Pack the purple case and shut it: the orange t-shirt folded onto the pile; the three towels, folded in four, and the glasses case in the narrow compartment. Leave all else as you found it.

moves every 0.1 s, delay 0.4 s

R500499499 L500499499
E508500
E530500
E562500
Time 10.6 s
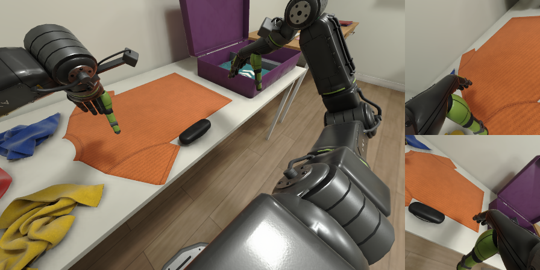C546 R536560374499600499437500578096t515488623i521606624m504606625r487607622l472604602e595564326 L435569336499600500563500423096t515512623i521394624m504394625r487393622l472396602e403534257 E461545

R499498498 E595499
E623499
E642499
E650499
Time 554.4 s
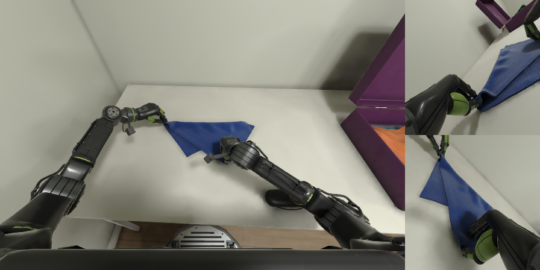C552 R524644335499600506486494599022t514516624i521552626m504554625r488555622l472556609e593614271 L453635381536589528429546446000t517458625i522443627m504457623r488453622l472451609e408604283 E500552

Rt503532493i499488495m501494496
Rt505544485i498483490m501491494
Rt505538485i498484491m501491496
R501504499501501500500m501490496
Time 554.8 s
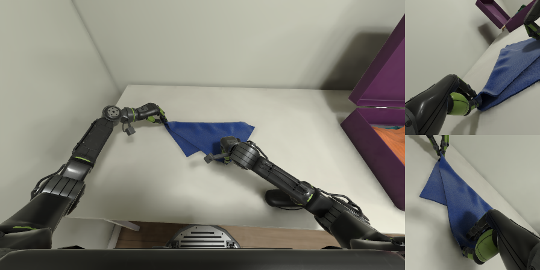C552 R524644335499600506486494599016t514516624i521546624m504549626r488549622l472550609e593614271 L453635381536589528429546446000t517458625i522443627m504457623r488453622l472451609e408604283 E500552

Rt505536484
R501504499t505538483m502492496
hold
hold
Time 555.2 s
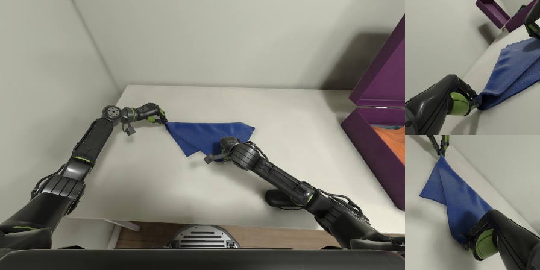C552 R525644335499600506487494599001t515530623i521545624m503545623r488547622l472549609e593614270 L453635381536589528429546446000t517458625i522443627m504457623r488453622l472451609e408604283 E500552

Rm501491495
hold
hold
hold
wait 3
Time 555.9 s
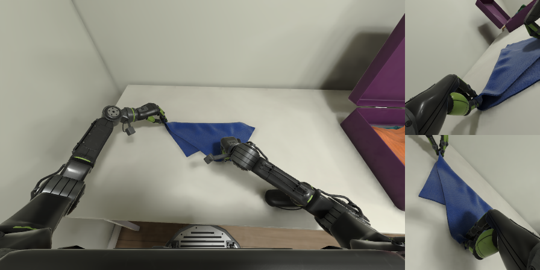C552 R525644335499600507487493599000t515530623i521546624m505545624r488547622l472549609e593615270 L453635381536589528429546446000t517458625i522443627m504457623r488453622l472451609e408604283 E500552

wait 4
R501499499501498500500 L500496499500499500500
R501492499502497500500 L501493498e493497498
R501484500502496500500 L501488496500498500500
R502477500503495501500t504538482e510490507 L501483494500497500500
R505472501503493503500 L501480492499495501500
R506471502503491504500 L502477491499495501500
R508471503503491505500 L503474491500494501500
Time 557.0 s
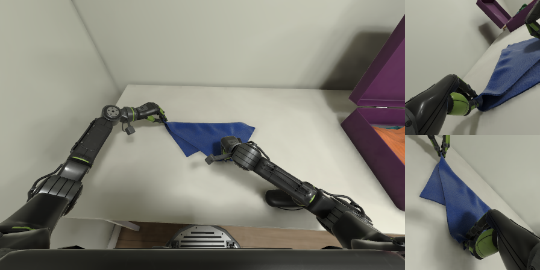C552 R525643335499600508485492599000t516530624i522546624m505545625r488547622l472549609e594614270 L453633380536589528430546445000t517458625i522443627m504457623r488453622l472451609e406604282 E500552

R509471503503491505500 L503473491500494500500
R509472504503492504500 L503473490499494500500
R509472504502493504500 L502473490499494501500
R510472504502494504500 L502473490499495501500
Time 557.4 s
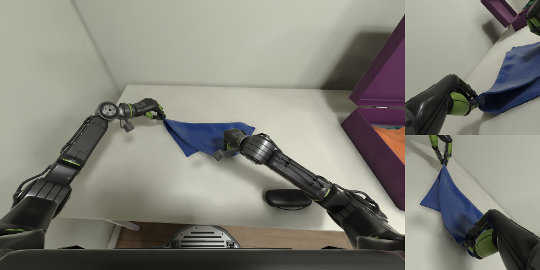C552 R526632336495599512476487596000t516531624i522546624m505545625r488547622l472549609e599609272 L453625378533589529433545441000t516458625i522443627m504457623r488453622l472451609e401602279 E500552

R510473504502494503500 L503473490499495501500
R511473505502494503500 L503474490499495501500
R512472505502494503500 L503474489499495500500
R512473505502495503500 L502474489499495500500
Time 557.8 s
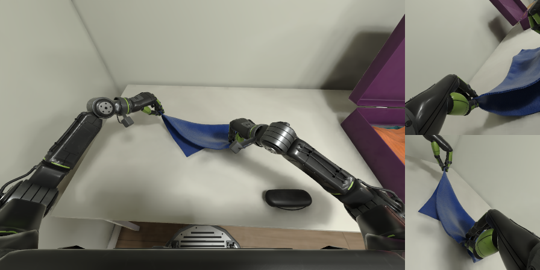C552 R530619338486598515465481592000t516531624i522546624m505545625r488547622l472549609e607602273 L454613373529590532439543434000t517458625i522443627m504457623r488453622l472451609e396599277 E500552

R511474505501495503500 L503473489499495501500
R511473505502494504500 L503473489499495501500
R511473505502494504500 L503473489499495501500
R511472506501495503500 L503473488499495501500
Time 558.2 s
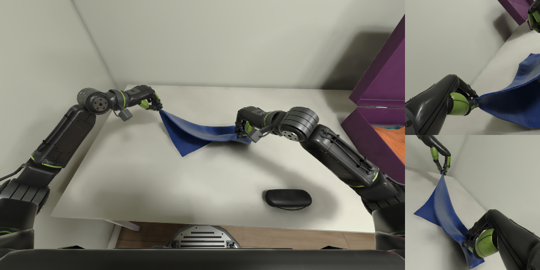C552 R534607341480597516458477588000t516531624i522547624m505545625r488547622l472549609e613595273 L455602369527591533444542429000t517458625i522443627m504457623r488453622l472451609e393595276 E500552

R510473506501496503500 L503473488499495501500
R509473506501496503500 L503473488499495501500
R509473506501496503500 L503473487499496500500
R509473506501496503500 L503473487499496500500
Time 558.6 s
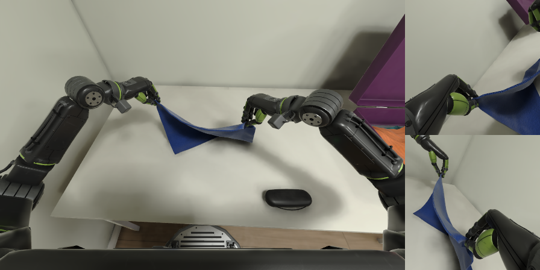C552 R539596344474595517452472584000t516531624i522547625m505545625r488547622l472549609e617589273 L457591365523592533449540424000t516458625i522443627m504457623r488453622l472451609e391592278 E500552

R508474506501496503500 L503473487499495501500
R507475506501496503500 L504474487499495501500
R506478505500496502500 L503477488499496501500
R505483504500497502500 L502483491500497500500
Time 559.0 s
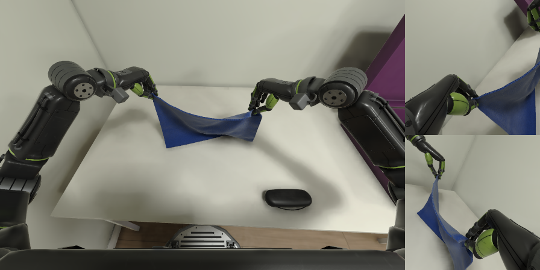C552 R543585347469594516449469580000t516531624i522547625m505545625r488547622l472549609e619584275 L458580359520592533454539420000t516458625i522443627m504457623r488453622l472451609e391588281 E500552

R504487503 L501487493500498500500
R502493501 L501492496
R500497499
L500499499
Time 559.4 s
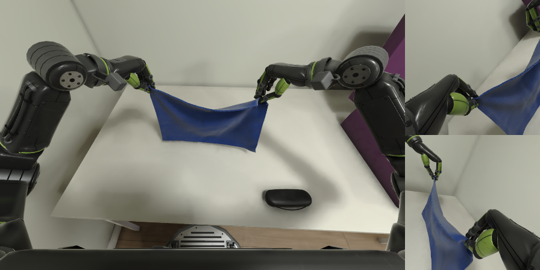C552 R545575350465592515446467577000t516531624i522547625m505545625r488547622l472549609e619580278 L459570355517593534459538417000t516458625i522443627m504457623r488453622l472451609e391583285 E500552

hold
hold
hold
hold
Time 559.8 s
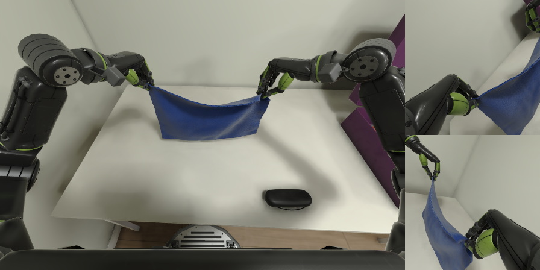C552 R546573351464592515445466577000t516531624i522547625m505545625r488547622l472549609e619579279 L459568353516593534460537416000t516458625i522443627m504457623r488453622l472451609e392582287 E500552

L499499499
hold
hold
hold
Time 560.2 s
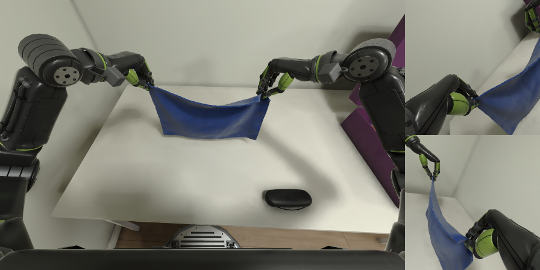C552 R546573351464592515446466577000t516531624i522547625m505545625r488547622l472549609e619579279 L459568353516593534460537416000t516458625i522443627m504457623r488453622l472451609e392582287 E500552

hold
hold
hold
hold
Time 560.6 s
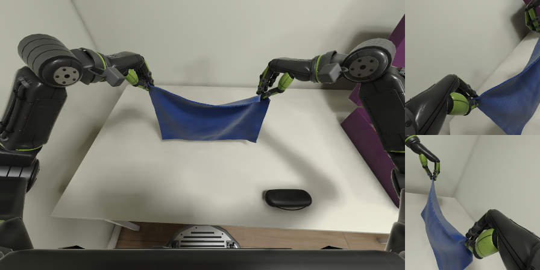C552 R546573351464592515446466577000t516531624i522547625m505545625r488547622l472549609e619579279 L459568353516593534460537416000t516458625i522443627m504457623r488453622l472451609e392582287 E500552

hold
hold
hold
hold
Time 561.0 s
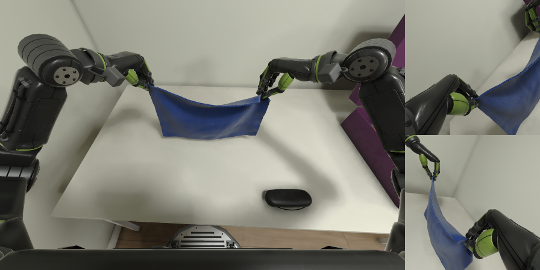C552 R546573351464592515446466577000t516531624i522547625m505545625r488547622l472549609e619579279 L459568353516593534460537416000t516458625i522443627m504457623r488453622l472451609e392582287 E500552

hold
hold
hold
hold
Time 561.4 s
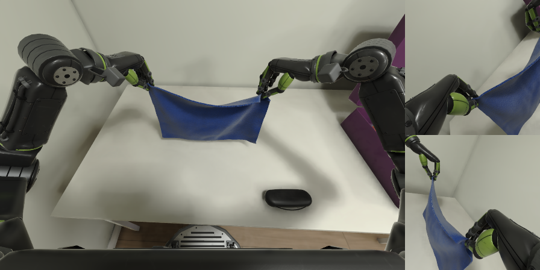C552 R546573351464592515446466577000t516531624i522547625m505545625r488547622l472549609e619579279 L459568353516593534460537416000t516458625i522443627m504457623r488453622l472451609e392582287 E500552

hold
hold
hold
hold
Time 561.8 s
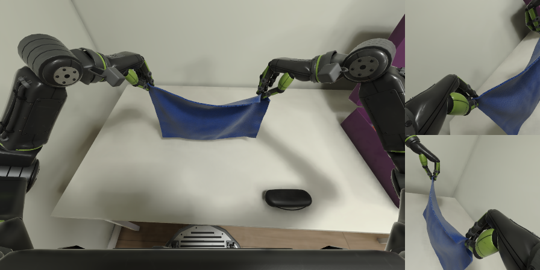C552 R546573351464592515446466577000t516531624i522547625m505545625r488547622l472549609e619579279 L459568353516593534460537416000t516458625i522443627m504457623r488453622l472451609e392582287 E500552

hold
hold
hold
hold
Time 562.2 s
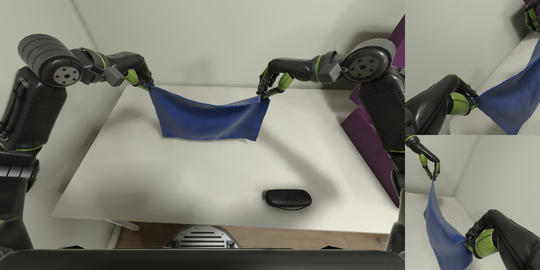C552 R546573351464592515446466577000t516531624i522547625m505545625r488547622l472549609e619579279 L459568353516593534460537416000t516458625i522443627m504457623r488453622l472451609e392582287 E500552

hold
hold
hold
hold
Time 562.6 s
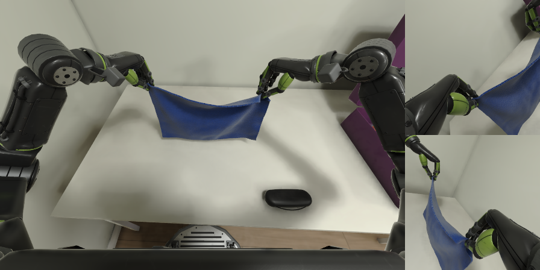C552 R546573351464592515446466577000t516531624i522547625m505545625r488547622l472549609e619579279 L459568353516593534460537416000t516458625i522443627m504457623r488453622l472451609e392582287 E500552

hold
hold
hold
hold
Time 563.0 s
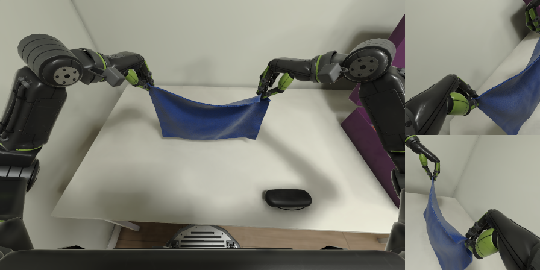C552 R546573351464592515446466577000t516531624i522547625m505545625r488547622l472549609e619579279 L459568353516593534460537416000t516458625i522443627m504457623r488453622l472451609e392582287 E500552

hold
hold
hold
hold
hold
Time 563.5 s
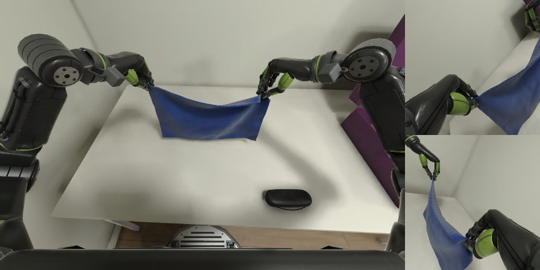C552 R546573351464592515446466577000t516531624i522547625m505545625r488547622l472549609e619579279 L459568353516593534460537416000t516458625i522443627m504457624r488453622l472451609e392582287 E500552

hold
hold
hold
hold
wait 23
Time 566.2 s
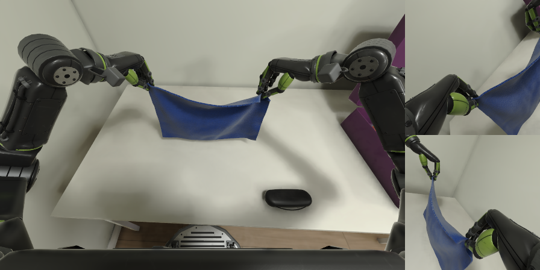C552 R546573351464592515446466577000t516531624i522547625m505545625r488547622l472549609e619579279 L459568353516593534460537416000t516458625i522443627m504457624r488453622l472451609e392582287 E500552

R501501493 L499501493
R501503488 L498504487
R502507484 L497507483
R502511484 L497510483
R501516490 L498515489
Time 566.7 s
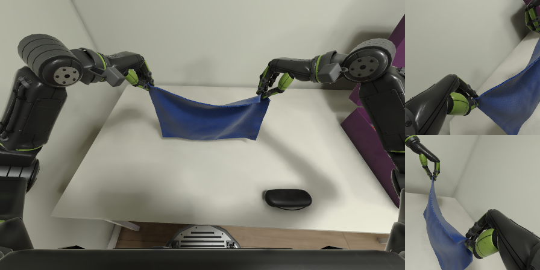C552 R546573350464592515446466577000t516531624i522547625m505545625r488547622l472549609e619579279 L459568353516593534460537416000t516458625i522443627m504457624r488453622l472451609e392582287 E500552

R501519498 L499519496
R500521504 L499522503
R500521507 L499522507
R500520511 L500520511
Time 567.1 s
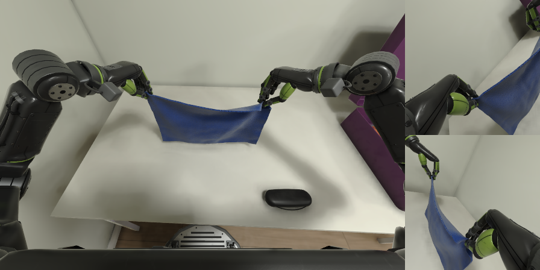C552 R547577345464592515446466577000t516531624i522547625m505545625r488547622l472549609e622580273 L458572347516593534460538416000t516458625i522443627m504457624r488453622l472451609e389583282 E500552

R500518515 L500518514
R500517517 L500517516
R500516517 L500517518
R500516517 L501517517
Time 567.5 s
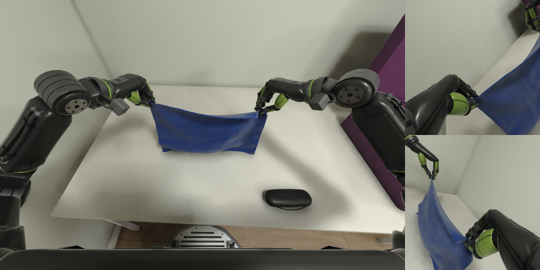C552 R547586347464592515446466577000t516531624i522547625m505545625r488547622l472549609e622583270 L458582349516593534460537416000t516458625i522443627m504457624r488453622l472451609e388588277 E500552

R499515517 L500516516
R499515517 L500516516
R500515517 L500516517
R500516517 L500516517
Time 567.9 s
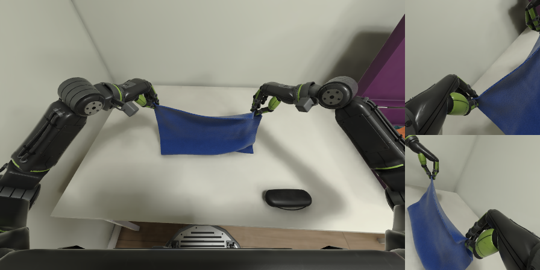C552 R547594354464592515446466577000t516531624i522547625m505545625r488547622l472549609e619587272 L458589357516593533460537416000t516458625i522443627m504457624r488453622l472451609e390591277 E500552

R500516517 L500516517
R500516517 L500516517
R500515517500499500500 L500515517
R500515516 L500515516
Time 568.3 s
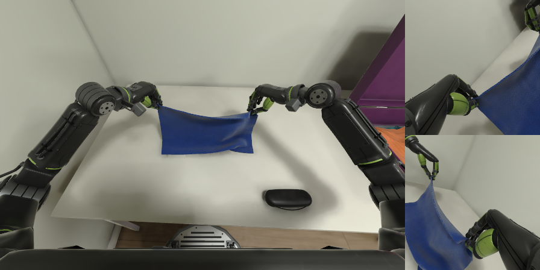C552 R547600361464592515446466577000t516531624i522547625m505545625r488547622l472549609e615590276 L458596363516593533460537416000t516458625i522443627m504457624r488453622l472451609e393594278 E500552

R500515516 L500516516
R500515517 L500516517
R500514517 L500515517
R500515517 L500515517
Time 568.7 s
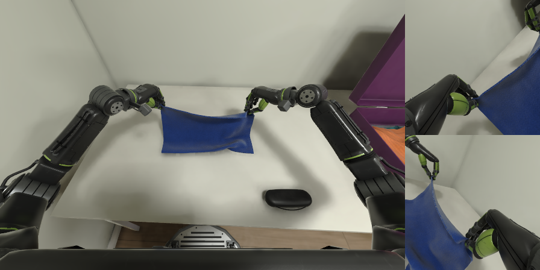C552 R547609370463592514445466576000t516531624i522547625m505545625r488547622l472549609e610593279 L458604372516593533460537416000t516458625i522443627m504457624r488453622l472451609e397597280 E500552

R500514517 L500515516
R500513516 L500514515
R499511514 L500511514
R499508510 L500509510
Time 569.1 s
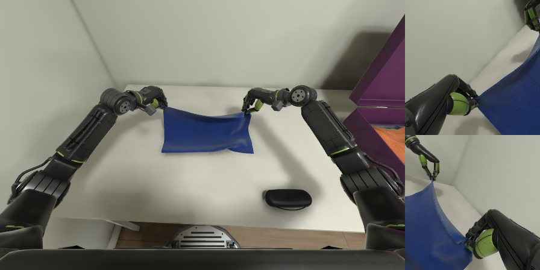C552 R547615377464592514445466576000t516531624i522547625m505545625r488547622l472549609e604595284 L458610379516593534460537416000t516458625i522443627m504457624r488453622l472451609e400598282 E500552

R500505507 L501506507
R500502503 L500503503
hold
hold
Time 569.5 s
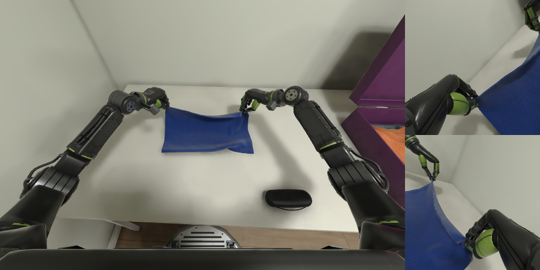C552 R547621384464592515445466576000t516531624i522547625m505545625r488547622l472549609e599596288 L458617386516593534460537416000t516458625i522443627m504457624r488453622l472451609e404599285 E500552

hold
hold
hold
hold
hold
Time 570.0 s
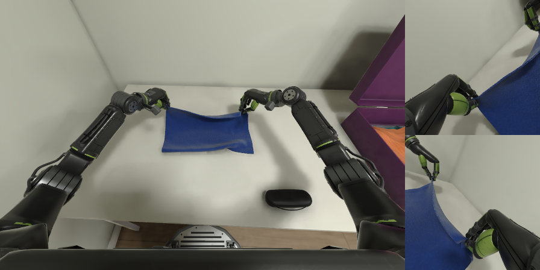C552 R547623386464592515445466576000t516531624i522547625m505545625r488547622l472549609e597596290 L458619388516593534460538416000t516458625i522443627m504457624r488453622l472451609e406599286 E500552

hold
hold
hold
hold
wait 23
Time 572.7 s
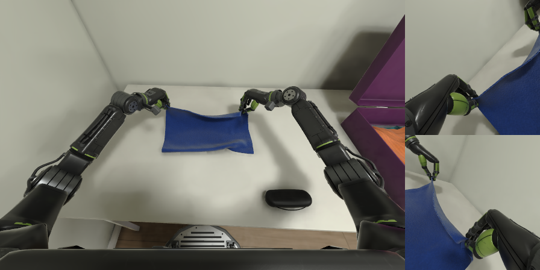C552 R547623386464592515445466577000t516531624i522547625m505545625r488547622l472549609e597596289 L458619388516593534460538416000t516458625i522443627m504456624r488453622l472451609e406599286 E500552

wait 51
R500498499 L500498499
R500494498 L500494498
R500489496 L500489496
R501484494 L500483494
R501480492 L500479492
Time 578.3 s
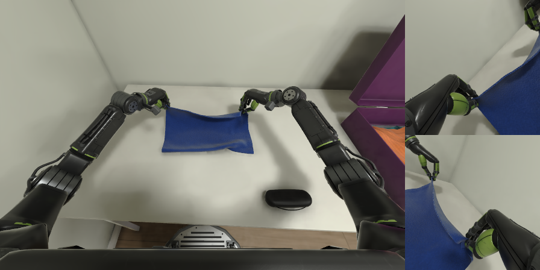C552 R547623386464592515445466577000t516531624i522547625m505545625r488547622l472549609e597596290 L458619388516593534460538416000t516458625i522443627m504456624r488453622l472451609e406599286 E500552

R500478491 L500477491
R500477489 L500476490
R500477488e511492497 L499476489
R499477488e511491497 L499476488
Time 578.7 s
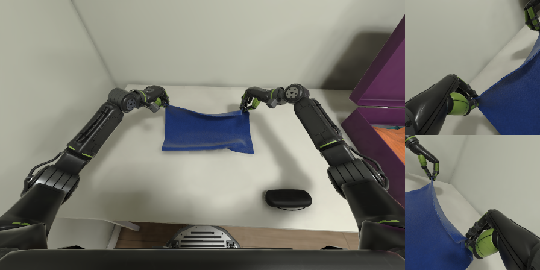C552 R548620385464592515445466577000t516531624i522547625m505545625r488547622l472549609e599595289 L458615387516593534460538416000t516458625i522443627m504456624r488453622l472451609e405598286 E500552

R499477487 L500477487
R500477486 L500477487
R500477485 L499477486
R500478485 L500477485
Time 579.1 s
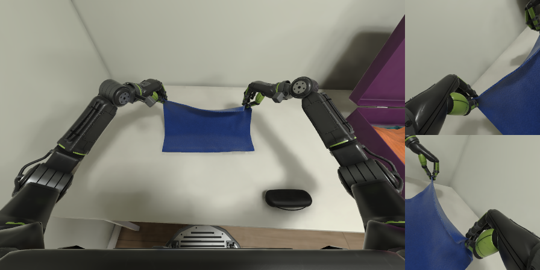C552 R548610381464592515445466576000t516531624i522547625m505545625r488547622l472549609e603592287 L458605383516593534460538416000t516458625i522443627m504456624r488453622l472451609e402596286 E500552

R500478484 L500478484
R500478483500500500500 L500478484
R500479483 L500478484
R500479484 L499478484
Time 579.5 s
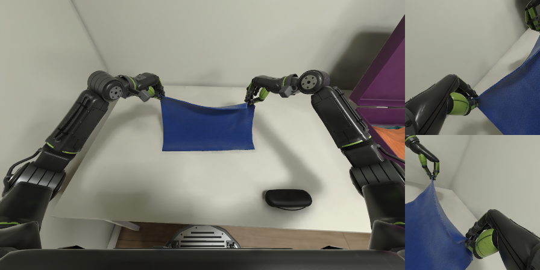C552 R547600374464592515445466576000t516531624i522547625m505545625r488547622l472549609e607589286 L458595377516593534460538416000t516458625i522443627m504456624r488453622l472451609e399593286 E500552

R500479484500500500500 L499479483
R499478483 L500479483
R500479482 L500479483
R500479482 L499479483
